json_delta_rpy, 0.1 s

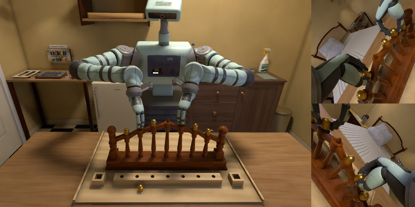R 534 -116 212, 0 0 -100, 98 18 0, 13, tips 12 25 105, 21 52 106, 5 51 105. L 534 54 231, 0 0 -100, -94 34 0, 14, tips 12 -26 105, 20 -52 105, 5 -52 105. Base. Camera 1186 -63 611, -91 1 -42, 1 100 1

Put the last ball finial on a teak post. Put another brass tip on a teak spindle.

{"right": {"position": {"x": 0.1, "y": -0.6, "z": -1.7}, "grip": 0.16, "thumb": {"thumb_x": -0.9, "thumb_y": -4.1, "thumb_z": 1.0}, "index": {"index_x": 0.1, "index_y": 3.2, "index_z": 1.0}, "middle": {"middle_x": 0.0, "middle_y": 2.1, "middle_z": 1.0}}, "left": {"position": {"x": 0.4, "y": 0.1, "z": -1.4}, "thumb": {"thumb_x": 0.1, "thumb_y": 4.1, "thumb_z": 1.0}, "index": {"index_x": 0.0, "index_y": -2.1, "index_z": 1.0}, "middle": {"middle_x": 0.0, "middle_y": -2.0, "middle_z": 1.0}}}
